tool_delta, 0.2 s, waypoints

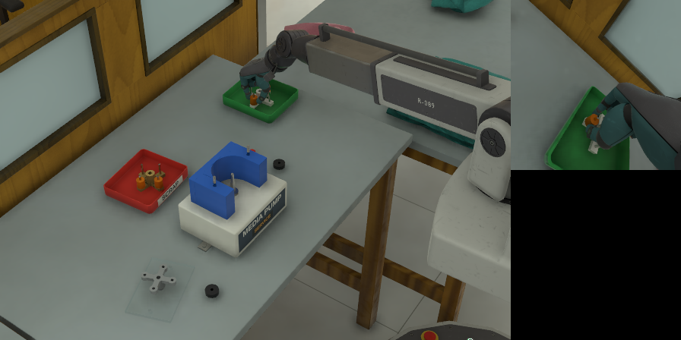R -27 1304 1717, 0 100 0, -82 0 57, 1, tips 15 33 121, 15 66 122, 7 32 70, -8 28 64, -18 31 56. Base. Camera 1337, -1 67 74, 100 2 0

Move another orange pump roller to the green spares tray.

R500500500500500500504t500497500i500502500m500500501r500500501l501500501 B500500500
